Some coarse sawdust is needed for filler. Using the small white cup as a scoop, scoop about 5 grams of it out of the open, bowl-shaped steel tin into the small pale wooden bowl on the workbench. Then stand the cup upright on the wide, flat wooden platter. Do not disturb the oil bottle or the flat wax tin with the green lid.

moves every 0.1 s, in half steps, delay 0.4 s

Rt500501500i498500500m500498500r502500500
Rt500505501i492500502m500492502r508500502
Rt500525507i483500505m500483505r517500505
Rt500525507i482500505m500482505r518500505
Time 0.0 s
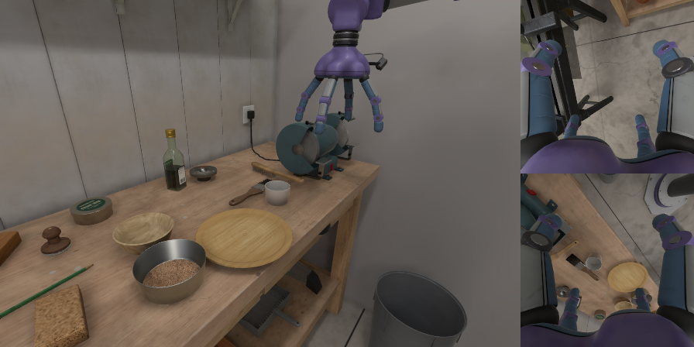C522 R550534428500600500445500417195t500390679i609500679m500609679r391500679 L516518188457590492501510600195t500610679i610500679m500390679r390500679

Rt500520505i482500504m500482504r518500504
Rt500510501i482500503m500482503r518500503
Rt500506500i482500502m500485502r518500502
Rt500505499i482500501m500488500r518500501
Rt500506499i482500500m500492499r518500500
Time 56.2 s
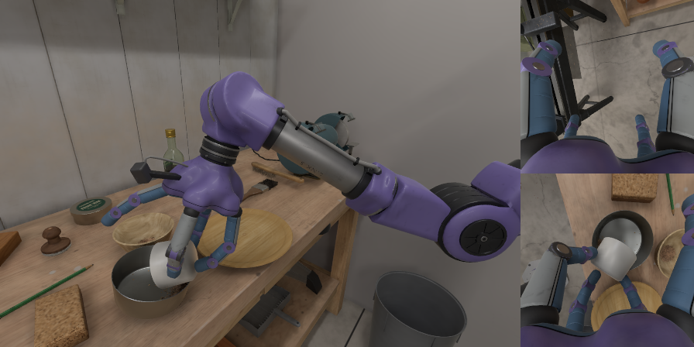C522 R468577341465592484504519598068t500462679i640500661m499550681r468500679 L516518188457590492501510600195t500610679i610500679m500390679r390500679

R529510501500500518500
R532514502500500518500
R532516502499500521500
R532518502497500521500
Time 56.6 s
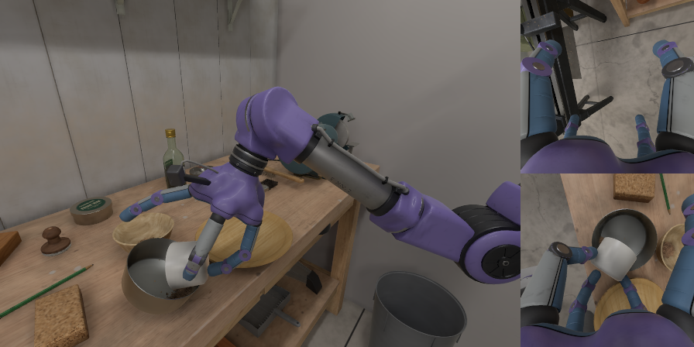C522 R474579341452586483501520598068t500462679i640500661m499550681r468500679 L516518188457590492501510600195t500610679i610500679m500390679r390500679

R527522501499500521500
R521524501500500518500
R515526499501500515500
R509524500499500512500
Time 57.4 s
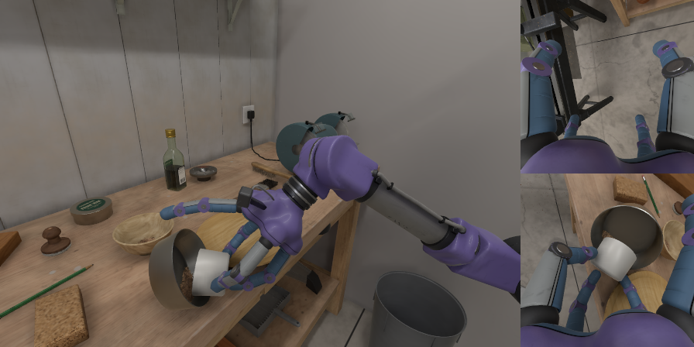C522 R484586342431570482496521598068t500462679i640500661m499550681r468500679 L516518188457590492501510600195t500610679i610500679m500390679r390500679

R509508500
R510508502500500500500
R521504501500500509500
R532502502499500516500
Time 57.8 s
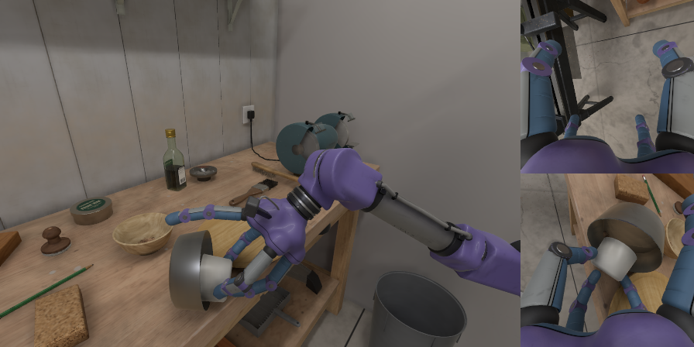C522 R485589342430569482496521598068t500462679i640500661m501550681r468500679 L516518188457590492501510600195t500610679i610500679m500390679r390500679

R525500501500500513500
hold
hold
hold
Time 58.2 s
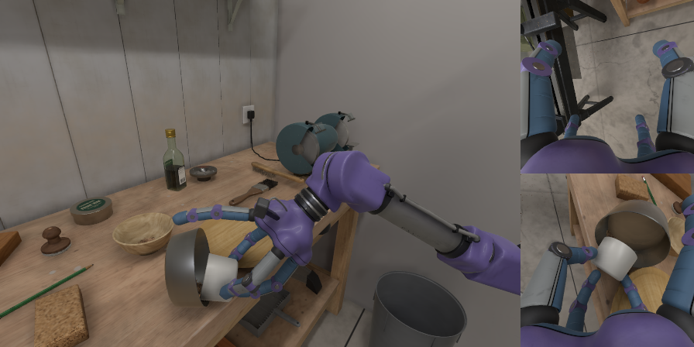C522 R489589342426565482494521598068t500462679i640500661m500550681r468500679 L516518188457590492501510600195t500610679i610500679m500390679r390500679

R500500500
hold
hold
hold
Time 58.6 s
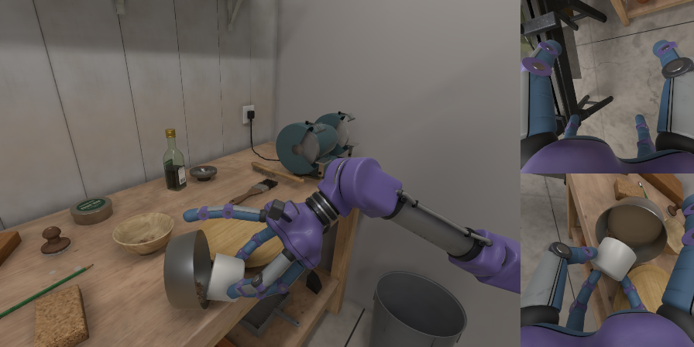C522 R490589342424563482494520598068t500462679i640500661m499550681r468500679 L516518188457590492501510600195t500610679i610500679m500390679r390500679

hold
hold
R493500499506496488500
R488498497512494479500
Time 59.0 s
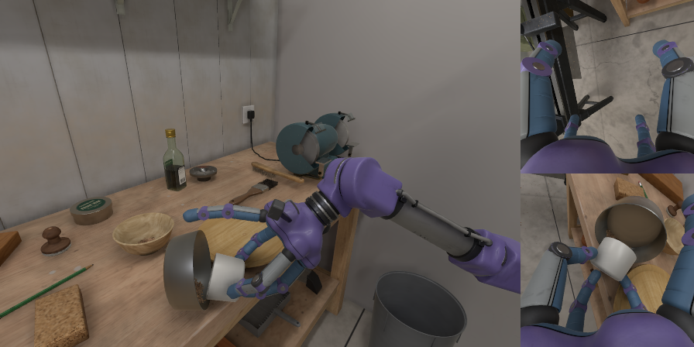C522 R490589342424563482494520598068t500462679i640500661m499550681r468500679 L516518188457590492501510600195t500610679i610500679m500390679r390500679

R483496497510496475500
R483496497509500476500
R477498498507500486500
R471498496505500496500
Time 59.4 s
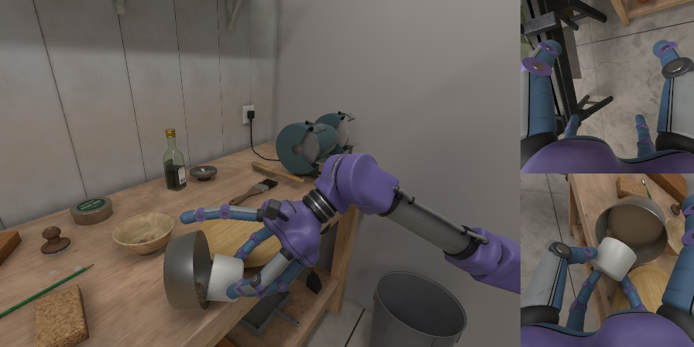C522 R489589342430569483493517598068t500462679i640500661m499550681r468500679 L516518188457590492501510600195t500610679i610500679m500390679r390500679

R472500498
R472500498
R472500498
R474502497501500502500
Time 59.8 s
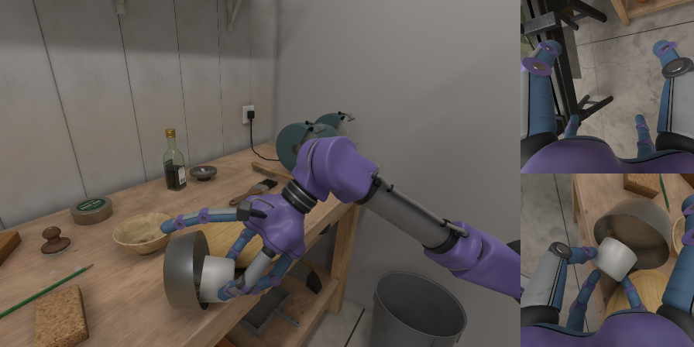C522 R485588341438577486494513599068t500462679i640500661m499550681r468500679 L516518188457590492501510600195t500610679i610500679m500390679r390500679

R481504498500500509500
R491504500498500519500
R500506500498500528500
R504506500497500535500
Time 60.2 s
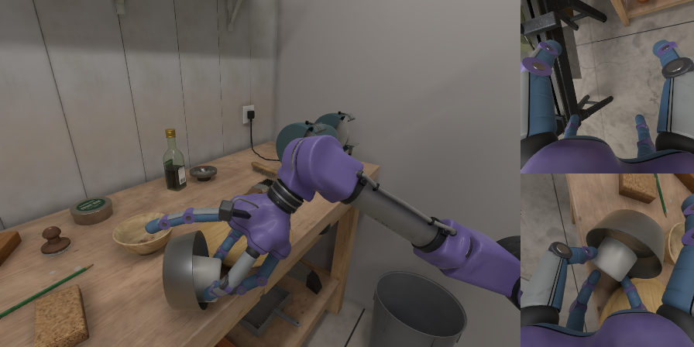C522 R479588341438577486494513599068t500462679i640500661m500550681r468500679 L516518188457590492501510600195t500610679i610500679m500390679r390500679

R509506500496500537500
R512504501496500537500
R510498502497500537500
R507492501497500537500
